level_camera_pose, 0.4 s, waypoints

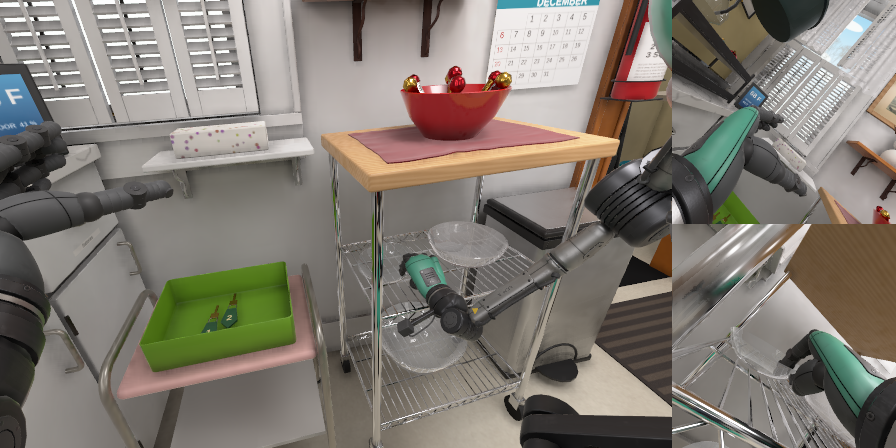R 147 475 661, -15 54 83, -22 -83 51, 0, tips -7 46 118, 21 42 122, 7 51 126, -11 43 56, -22 41 51. L -213 67 276, 34 -11 94, 88 39 -27, 96, tips 15 12 123, 21 -106 124, 4 -106 125, -13 -107 122, -28 -104 102. Camera 1063, -2 45 89, 100 6 0
R537619415485554583478417551000t500500500i500500500m500500500r500500500l500500500 L447517319534489594588539473096t500500500i500500500m500500500r500500500l500500500

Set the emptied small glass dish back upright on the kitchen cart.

R537619415486555582476417551000t500499500i500501500m501501500l501500500
